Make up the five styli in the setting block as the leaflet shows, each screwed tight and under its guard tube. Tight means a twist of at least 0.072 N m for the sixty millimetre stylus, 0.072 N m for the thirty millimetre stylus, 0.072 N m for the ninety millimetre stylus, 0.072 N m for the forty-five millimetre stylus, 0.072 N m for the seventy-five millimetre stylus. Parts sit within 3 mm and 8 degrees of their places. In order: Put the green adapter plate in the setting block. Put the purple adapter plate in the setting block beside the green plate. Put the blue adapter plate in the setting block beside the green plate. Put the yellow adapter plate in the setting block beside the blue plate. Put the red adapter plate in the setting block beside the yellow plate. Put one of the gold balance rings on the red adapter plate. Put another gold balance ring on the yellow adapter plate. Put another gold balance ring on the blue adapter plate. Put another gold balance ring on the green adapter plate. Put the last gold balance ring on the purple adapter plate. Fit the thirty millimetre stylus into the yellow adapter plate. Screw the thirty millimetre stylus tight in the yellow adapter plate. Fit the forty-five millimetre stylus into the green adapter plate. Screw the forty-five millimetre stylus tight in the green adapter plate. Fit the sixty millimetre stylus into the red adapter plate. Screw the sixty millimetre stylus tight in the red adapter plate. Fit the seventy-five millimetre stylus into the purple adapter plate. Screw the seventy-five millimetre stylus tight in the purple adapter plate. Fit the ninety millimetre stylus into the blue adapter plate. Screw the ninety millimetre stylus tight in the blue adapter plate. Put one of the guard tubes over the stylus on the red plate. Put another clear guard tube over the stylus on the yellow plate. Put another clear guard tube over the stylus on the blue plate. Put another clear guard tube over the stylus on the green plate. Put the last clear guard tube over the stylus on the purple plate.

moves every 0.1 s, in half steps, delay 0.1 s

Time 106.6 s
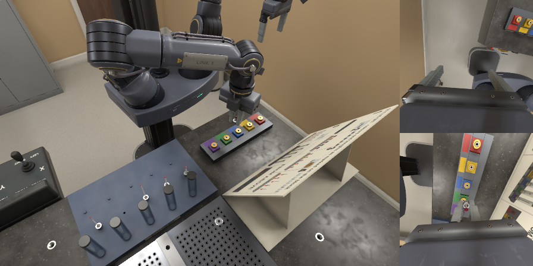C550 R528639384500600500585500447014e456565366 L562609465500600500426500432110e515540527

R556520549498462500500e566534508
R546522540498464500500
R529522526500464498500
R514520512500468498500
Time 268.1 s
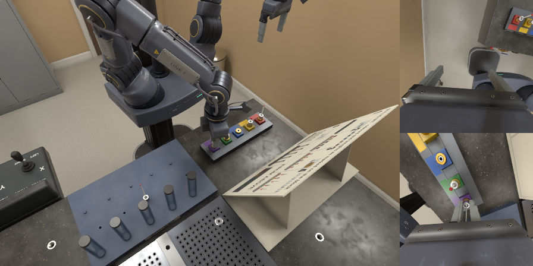C550 R508653370500600500504500400014e447547384 L562609465500600500426500432110e515540527

R498500501498606500500
R498500501500606500500
R498500500500604500500
R498500500500604500500e514494518
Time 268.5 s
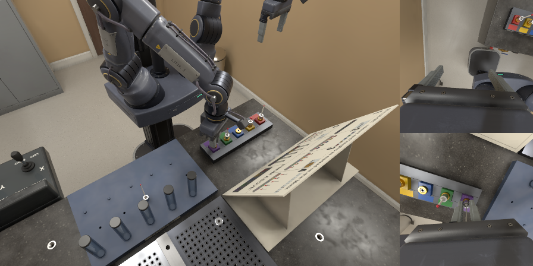C550 R508653370500600500431500428014e450544389 L562609465500600500426500432110e515540527

R498500500500602500500
R498500501500604500500
R498500501500606502500
R498500501500604500500
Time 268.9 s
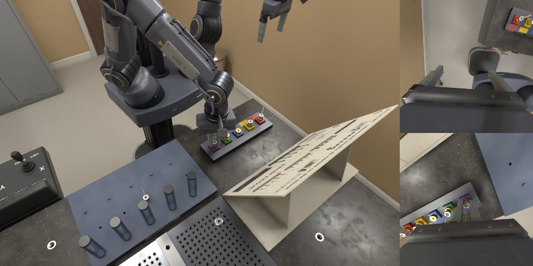C550 R508653370500600500400500498014e454543394 L562609465500600500426500432110e515539527

R498500500500604500500
R498500501500604500500
R498502501500604500500
R498502501500606500500
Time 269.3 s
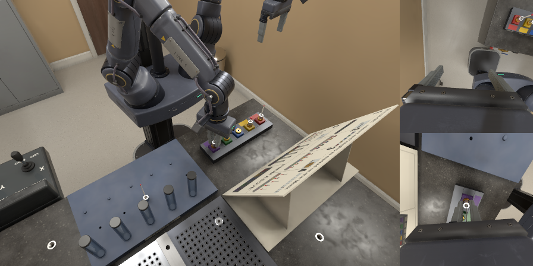C550 R508653370500600500428500569015e458542401 L562609465500600500426500432110e515539527

R498500500500602500500
R498500500500586500500
R498500500500568500500
R498500500500548500500
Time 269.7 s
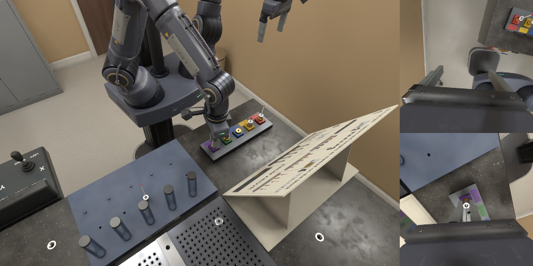C550 R508653370500600500484500599014e462542406 L562609465500600500426500432110e515539527

R498500500498534500500
R498500500498524500500
R498500500500516500500
hold
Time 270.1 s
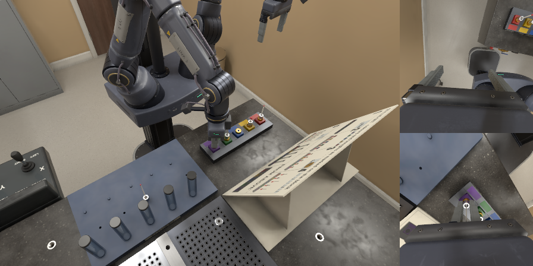C550 R508653370500600500504500600014e464542408 L562609465500600500426500432110e515539527

hold
R498500501498502500511
hold
R498500500500500500500
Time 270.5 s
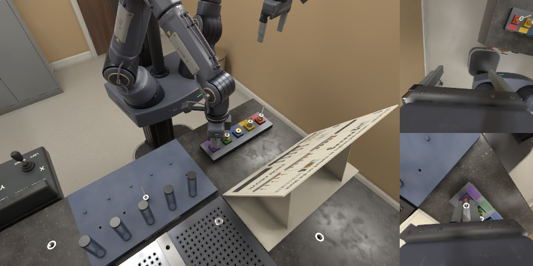C550 R508653370500600500505500600014e464542409 L562609465500600500426500432110e515539527

hold
hold
hold
R498496501500498500500
R498490501500484500500
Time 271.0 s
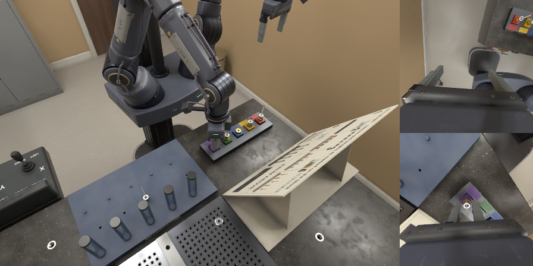C550 R508654370500600500505500600025e464542409 L562609465500600500426500432110e515539527

R498480501500470500500
R498468500500464500500
R498458500500464500500
R498452501500464500500
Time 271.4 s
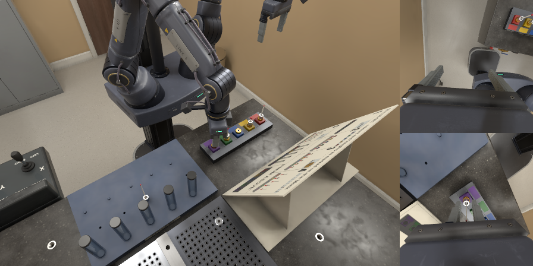C550 R508648370500600500483500598025e458540408 L562609465500600500426500432110e515539527

R498444501500464500500
R498438500500464500500
R496438499500464500505
R486442490500462500500
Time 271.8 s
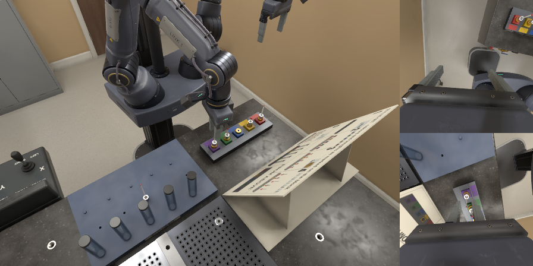C550 R508636370500600500457500590025e450537408 L562609465500600500426500432110e515539527

R472450479500462500500
R463466468500464500500
R456476462500464500500
R452486459500464500500
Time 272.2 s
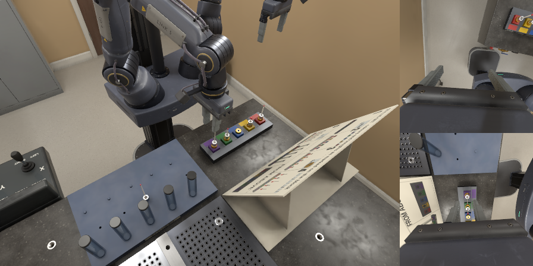C550 R502627365500600500433500574030e441536405 L562609465500600500426500432110e515539527

R451492457500464500500
R450498459500464500500
R452500461500464500500
R452500459500464500500
